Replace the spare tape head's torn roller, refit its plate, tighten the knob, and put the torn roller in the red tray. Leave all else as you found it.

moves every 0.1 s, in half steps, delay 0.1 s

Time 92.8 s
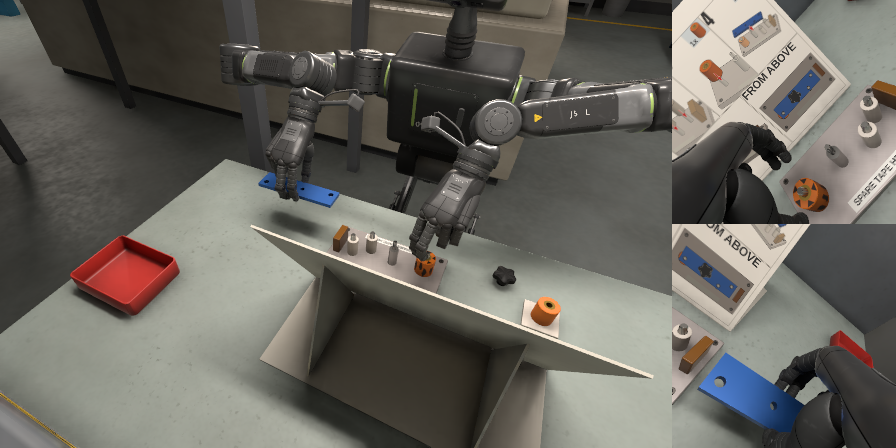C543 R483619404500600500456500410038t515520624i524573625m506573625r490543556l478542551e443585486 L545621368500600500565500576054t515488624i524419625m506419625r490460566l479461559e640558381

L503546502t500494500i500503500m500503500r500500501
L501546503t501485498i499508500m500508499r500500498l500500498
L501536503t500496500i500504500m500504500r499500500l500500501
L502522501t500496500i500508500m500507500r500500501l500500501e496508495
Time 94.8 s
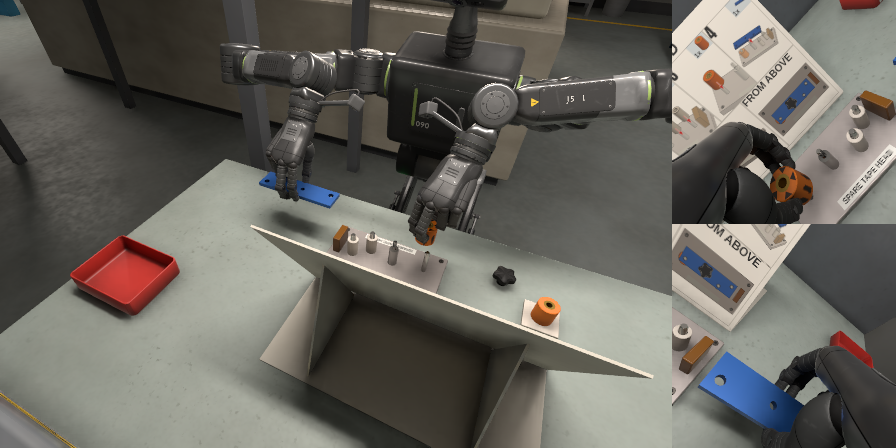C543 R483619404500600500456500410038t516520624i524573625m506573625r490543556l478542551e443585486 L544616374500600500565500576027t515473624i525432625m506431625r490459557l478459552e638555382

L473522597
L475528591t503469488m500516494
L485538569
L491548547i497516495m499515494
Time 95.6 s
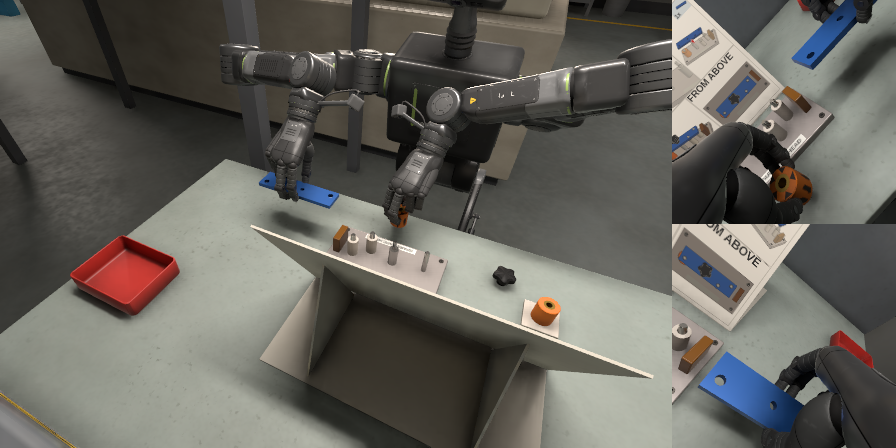C543 R482619404500600500456500410038t516520624i524573625m506573625r490543556l478542551e443585486 L536633400500600500565500576027t515473624i524432625m506431625r490457556l478458551e616554382

L503516499t500492498i499504499m500504499
Lt499500500i500499500m500499500
Rt502531491i498484496 Lt500501500i500499500m500499500
Lt500501500i500498500m500498500
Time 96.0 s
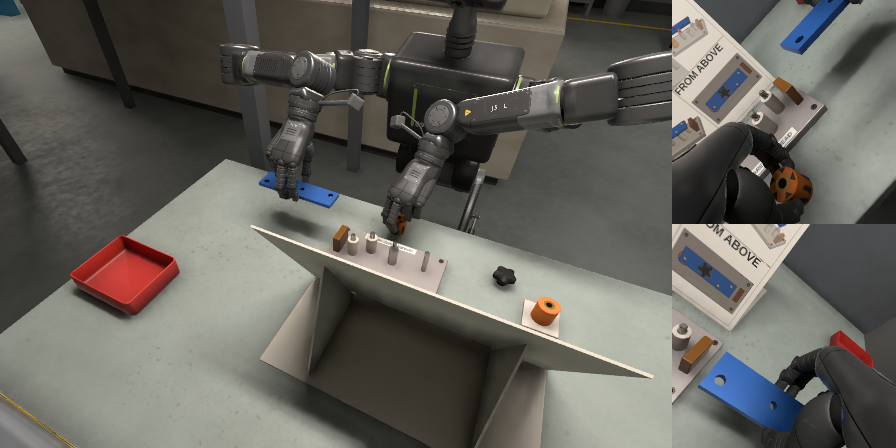C543 R482619404500600500456500410038t516520624i524573625m506573625r490543556l478542551e443585486 L536636400500600500565500576029t515475624i524430625m506430625r490457556l478458551e615555381

Lt500502500i500498500m500498500
Lt500506500i500494500m500494500r500501501l500501501
Lt500511500i500491500m500491500r500501502l500500503
L503486502t500508500i500493500m500494500r500502506l500501504
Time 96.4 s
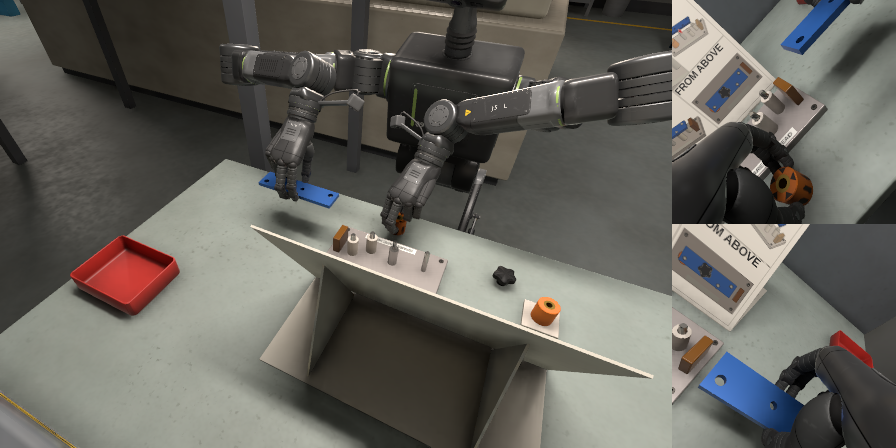C543 R482619404500600500456500410038t516520624i524573625m506573625r490543556l478542551e443585486 L536636400500600500565500576043t515482624i524423625m506423625r490458557l478459552e615555381

L503466502i500497500r500501504l501502506
L507440497m501500500r501503504
L511420490m501499500r501502503l501500502e546462520
L529428473500498500500t500502500i500498500m500498500r500501503l500500502e563474517
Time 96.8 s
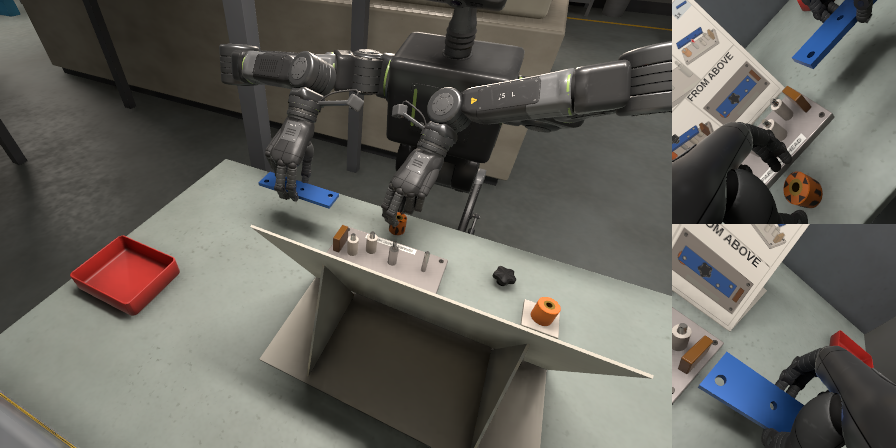C543 R482619404500600500456500410038t516520624i524573625m506573625r490543556l478542551e443585486 L537626399500600500565500576050t515486624i524420625m506421625r490461563l478460558e620550383

L552450452500496500500m500498500e586496507
L571478434500494500500e600520500
L581490421500494500500r500499501l501501501e609532501
L582498420501494498500r500499501e604538505
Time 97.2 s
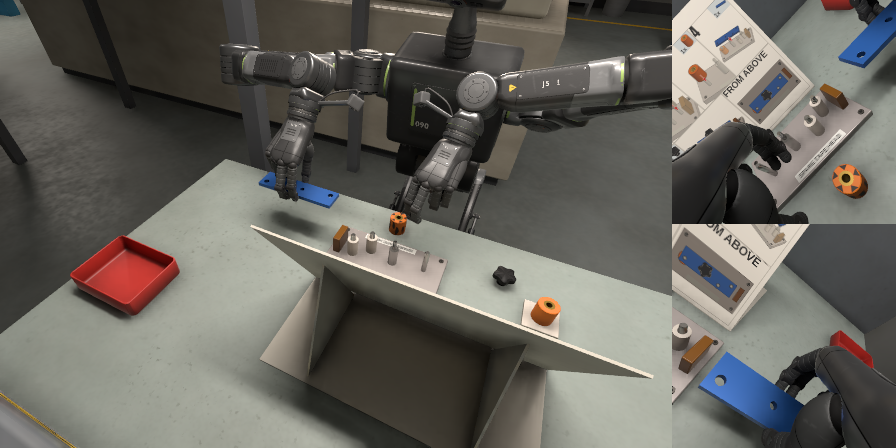C543 R482619404500600500456500410038t516520624i524573625m506573625r490543556l478542551e443586486 L548620388500600500563500578054t515488624i524419625m506419625r490461565l478460559e635551384

L581498421500494500500r500499501e598544510
L581500421500492500500e595546515
L582498420500492500500e586544522
L582498420498492499500e578544524
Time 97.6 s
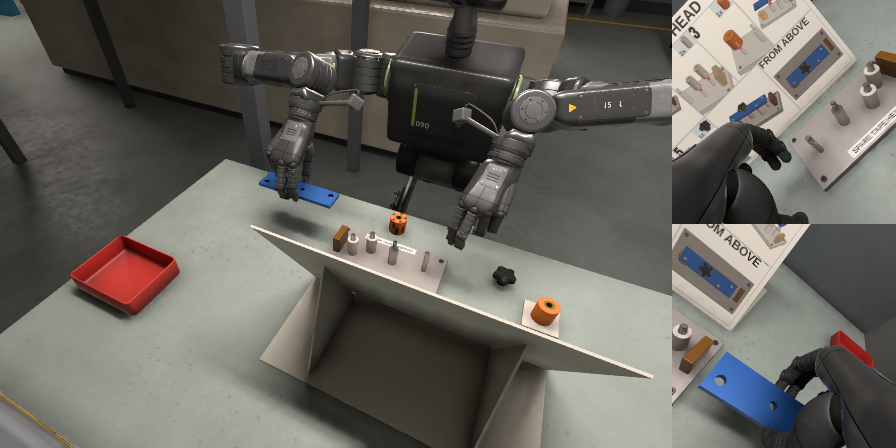C543 R483619404500600500456500410038t516520624i524573625m506573625r490543556l478542551e443585486 L564620372500600501559500581054t515488624i524419625m506419625r490460566l479461560e656559386

Rt501531491 L582498420498494499500e569544525
L582500420498494499500e560546524
L581498421500492500500e553542525
L576500425500492500500e541534521
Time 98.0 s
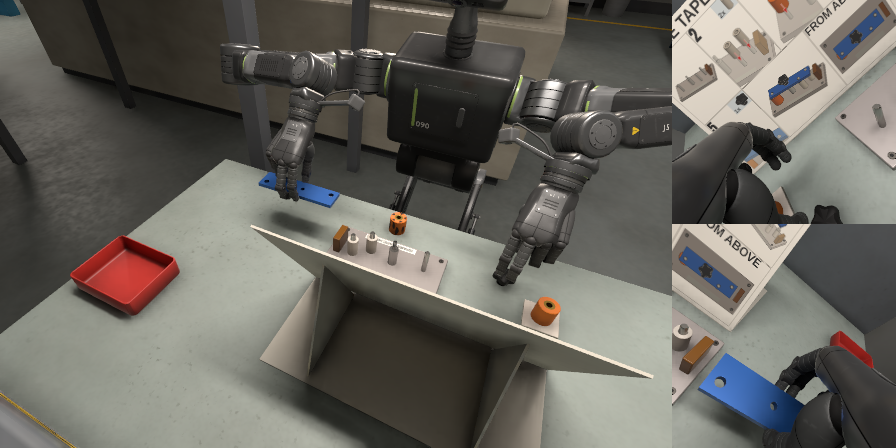C543 R483619404500600500456500410038t514520624i524573625m506573625r490543556l478542551e443585486 L581620354500600500555500583054t515488624i524419625m506419625r490460566l479461560e671569391

L568500434498494499500e531528518
L548508455498496499500e519518512
L525516476e508510505
L508514491e503508499
